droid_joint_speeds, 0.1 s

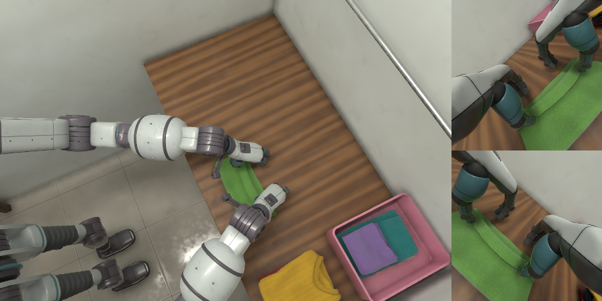R joints 37 23 -29 93 21 -63 15, 743 -139 35, 5 1 -100, 97 25 5, 57, tips 22 19 153, 30 96 155, 6 96 155. L joints 40 14 -35 89 14 -64 18, 747 12 34, 5 -1 -100, -95 31 -5, 56, tips 21 -20 153, 30 -96 154, 6 -97 154. Torso joints 534. Base. Camera 527 -260 1148, 14 30 -94, 90 -43 0

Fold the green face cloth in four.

[0.06, -0.02, -0.01, -0.10, 0.03, 0.03, -0.03, 0.52, 0.000, 0.000, 0.000, 0.000, 0.000, 0.000, 0.000, 0.000, 0.000, 0.06, -0.03, 0.00, -0.11, 0.02, 0.03, -0.03, 0.52, 0.000, 0.000, 0.000, 0.000, 0.000, 0.000, 0.000, 0.000, 0.000, 0.000, 0.000, 0.000, 0.00]
